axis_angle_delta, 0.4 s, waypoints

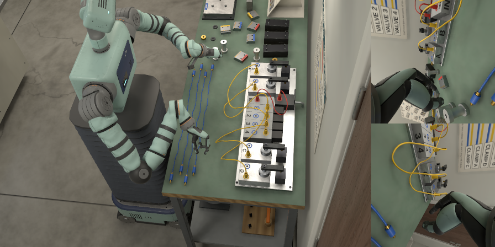R 397 -217 107, 1 -61 -79, 100 -2 2, 11, tips 13 23 104, 13 56 105, 5 36 62. L 387 324 105, 0 62 -78, -100 -3 -2, 11, tips 13 -23 104, 13 -56 105, 5 -37 62. Base. Camera 687 -1132 1615, -20 56 -80, 98 16 -13

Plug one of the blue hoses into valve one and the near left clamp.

right position: -3.5 -2.7 -4.8; rotation: -0.97 0.20 0.13 6.6; gripper: 1.1; thumb: 0.0 0.0 0.0; index: 0.0 0.0 0.0; middle: 0.0 0.0 0.0
left position: -2.7 0.6 -4.7; rotation: 0.96 0.19 -0.22 6.1; gripper: 1.0; thumb: 0.0 0.0 0.0; index: 0.0 0.0 0.0; middle: 0.0 0.0 0.0
base: 0.0 0.0 0.0
